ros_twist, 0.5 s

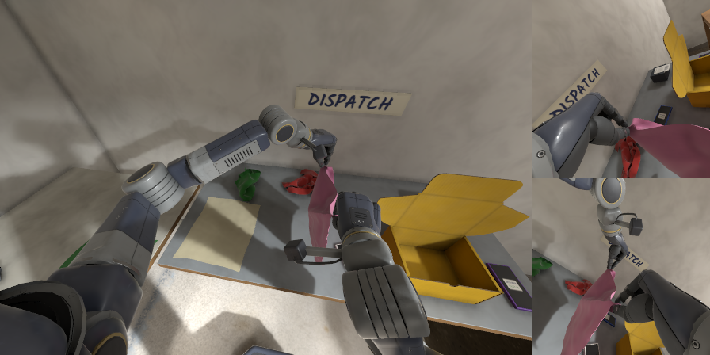R 411 -101 322, 53 -4 -85, 85 -7 53, 0, tips 15 39 125, 18 52 126, 6 45 62, -10 43 56, -22 42 51. L 608 -79 324, 20 -23 -95, -64 71 -30, 0, tips 15 -38 125, 18 -52 126, 7 -45 63, -10 -43 56, -22 -42 51. Base. Head 10 42. Camera 116 14 684, 73 13 -67, 17 -98 0

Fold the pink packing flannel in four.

right_twist: {linear: {x: 0.000, y: -0.020, z: -0.019}, angular: {x: 0.00, y: 0.01, z: -0.05}}
right_gripper: {position: 0.000}
right_thumb: {thumb_x: 0.000, thumb_y: 0.000, thumb_z: 0.000}
right_index: {index_x: 0.000, index_y: 0.000, index_z: 0.000}
right_middle: {middle_x: 0.000, middle_y: 0.000, middle_z: 0.000}
right_ring: {ring_x: 0.000, ring_y: 0.000, ring_z: 0.000}
right_little: {little_x: 0.000, little_y: 0.000, little_z: 0.000}
left_twist: {linear: {x: 0.004, y: -0.020, z: -0.017}, angular: {x: 0.01, y: 0.00, z: 0.00}}
left_gripper: {position: 0.000}
left_thumb: {thumb_x: 0.000, thumb_y: 0.000, thumb_z: 0.000}
left_index: {index_x: 0.000, index_y: 0.000, index_z: 0.000}
left_middle: {middle_x: 0.000, middle_y: 0.000, middle_z: 0.000}
left_ring: {ring_x: 0.000, ring_y: 0.000, ring_z: 0.000}
left_little: {little_x: 0.000, little_y: 0.000, little_z: 0.000}
cmd_vel: {linear: {x: 0.000, y: 0.000}, angular: {z: 0.000}}
head: {pan: 0.00, tilt: 0.00}
